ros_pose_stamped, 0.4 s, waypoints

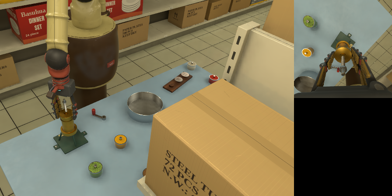R 341 -457 173, 0 0 -100, -92 -39 0, 58. Base. Camera 1043 -973 977, -39 66 -64, 82 57 8
pose: {position: {x: 0.3411, y: -0.4569, z: 0.1734}, orientation: {x: 0.833, y: -0.553, z: -0.002, w: 0.000}}
gripper: {position: 0.0580}
base: {forward: 0.0000, left: 0.0000, turn_left: 0.000}

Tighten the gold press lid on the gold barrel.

pose: {position: {x: 0.3405, y: -0.4568, z: 0.1726}, orientation: {x: 0.820, y: -0.572, z: -0.003, w: 0.000}}
gripper: {position: 0.0520}
base: {forward: -0.0001, left: -0.0002, turn_left: 0.000}
